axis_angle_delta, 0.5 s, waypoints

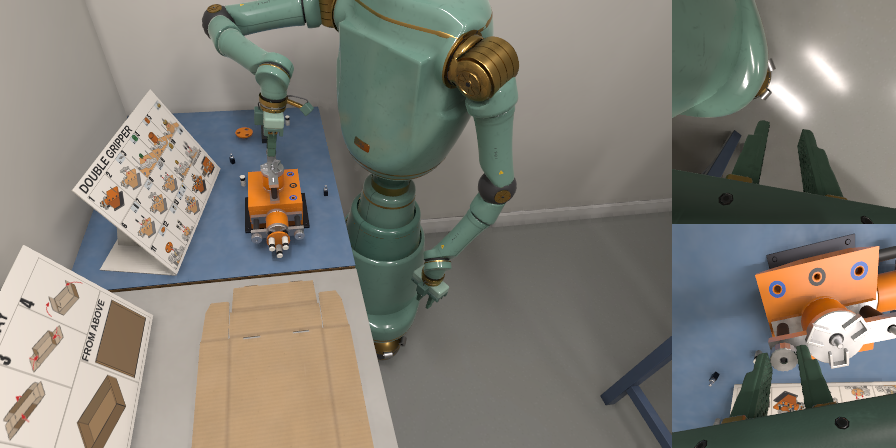R 357 -131 979, 10 -6 -99, 50 86 0, 26. L 73 282 483, 0 0 -100, 2 100 0, 30. Base. Camera 833 674 1638, -47 -52 -71, -77 64 3

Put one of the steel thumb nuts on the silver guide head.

right position: 0.0 0.0 0.0; rotation: -0.63 -0.29 0.72 0.2; gripper: 4.1
left position: 0.0 0.0 0.0
base: 0.0 0.0 0.0
